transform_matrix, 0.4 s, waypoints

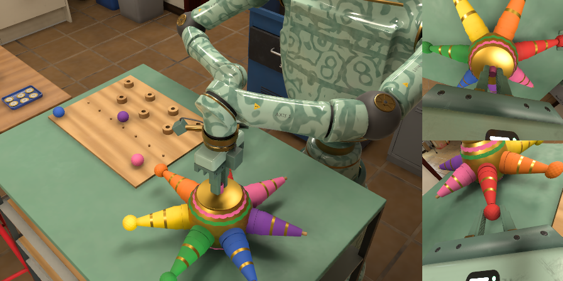R 413 -100 921, 66 52 -54, 62 -78 1, 31. L 574 24 1013, 1 -1 -100, -99 -16 -1, 16. Base. Camera 1050 468 1700, -54 -53 -65, -69 72 -2
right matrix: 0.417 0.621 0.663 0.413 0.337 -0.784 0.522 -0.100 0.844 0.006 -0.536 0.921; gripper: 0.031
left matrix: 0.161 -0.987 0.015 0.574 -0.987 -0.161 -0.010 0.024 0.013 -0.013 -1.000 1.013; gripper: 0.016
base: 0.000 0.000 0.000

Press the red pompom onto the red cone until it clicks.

right matrix: 0.414 0.621 0.666 0.424 0.333 -0.784 0.524 -0.092 0.847 0.005 -0.531 0.921; gripper: 0.021
left matrix: 0.156 -0.988 0.011 0.571 -0.988 -0.156 -0.009 0.022 0.011 -0.010 -1.000 1.003; gripper: 0.000
